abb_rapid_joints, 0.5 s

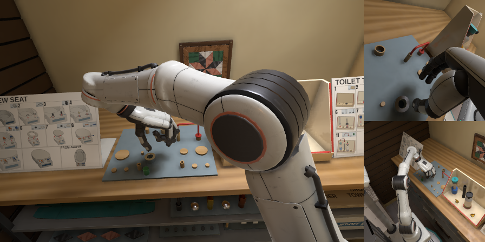R joints -48 22 81 -72 115 80, 517 317 92, 0 -1 -100, 40 -92 1, 52, tips 21 30 177, 34 103 178, 9 103 177, -14 57 93, -30 56 85. Torso joints 357. Base. Camera -14 215 531, 84 1 -54, -2 -100 -5
MoveAbsJ [-48.4,22.3,81.4,-71.5,114.7,79.9], vmax, fine, tool0;
g_MoveTo 52.0;
Set_thumb [21.3,29.7,176.8];
Set_index [33.8,103.1,177.9];
Set_middle [9.1,102.9,177.5];
Set_ring [-13.8,57.0,93.4];
Set_little [-30.0,55.8,84.5];
Set_torso [356.9];
Set_base [0.0,0.0,0.0];

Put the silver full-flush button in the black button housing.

MoveAbsJ [-50.9,28.3,77.7,-69.4,112.8,84.3], vmax, fine, tool0;
g_MoveTo 51.6;
Set_thumb [21.5,30.6,176.4];
Set_index [33.6,103.0,177.8];
Set_middle [9.2,103.0,177.4];
Set_ring [-13.8,56.9,93.2];
Set_little [-29.7,55.8,84.5];
Set_base [0.1,0.1,0.0];
